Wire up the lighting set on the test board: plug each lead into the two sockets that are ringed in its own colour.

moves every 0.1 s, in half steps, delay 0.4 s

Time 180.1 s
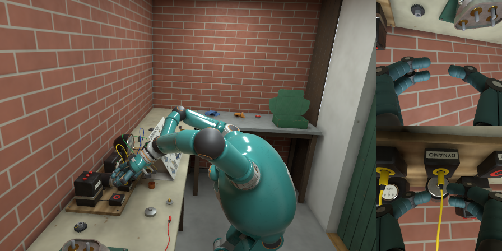C518 R430660537425566499503502400025t500478629i512519630m488521630e492592603 L432626459424558471528490405026t500522630i512479630m488479630e519566418

R500502500
hold
hold
R500502500
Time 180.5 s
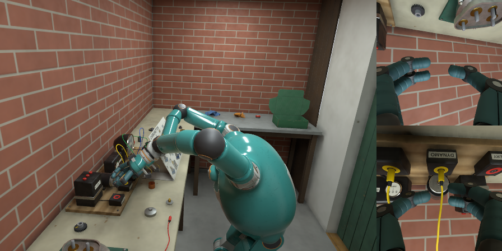C518 R432659537425566499503502400026t500478630i512521631m488521631e493591603 L432626459424558471528490405026t500522630i512479630m488479630e519566418

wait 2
R500476500
R500448500
R500420500
R500406500e527448507
R500398498e529446505
R500400498e529452507
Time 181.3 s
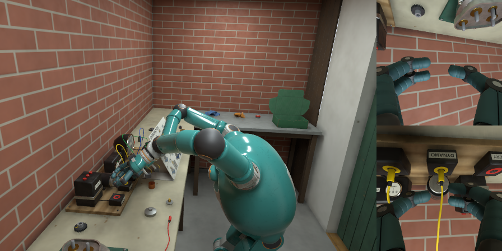C518 R432655537425566499503502400026t500478630i512521631m488521631e494588604 L432626459424558471528490405026t500522630i512479630m488479630e519566418

R500398500
R500400502
R500398498
R498404500e523466494
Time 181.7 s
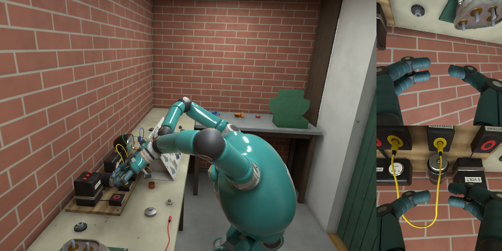C518 R432635537425566499503502400026t500478630i512521631m488521631e500577605 L432626459423558471528490405026t500522630i512479630m488479630e519566418

R498422500e519472494
R500446500e512482495
R500472498e506490495
hold
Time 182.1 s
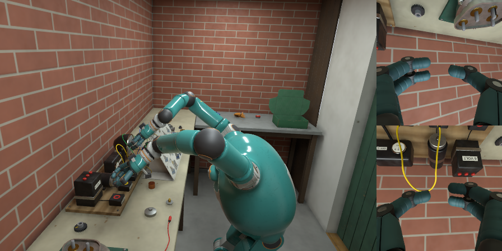C518 R432613537425566499503501400026t500478630i512521631m488521631e505570605 L432626459424558471528490405026t500522630i512479630m488479630e519567418

hold
hold
hold
B500496500
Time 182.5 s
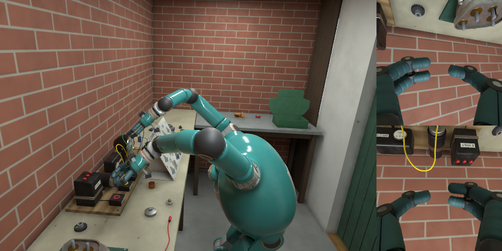C518 R432603537425566499503502400026t500478630i512521631m488521631e507567604 L432626459424558471528490405026t500522630i512479630m488479630e518566418

B501488500
B502479500
B502473500
B502471500
R500500502 B502473500
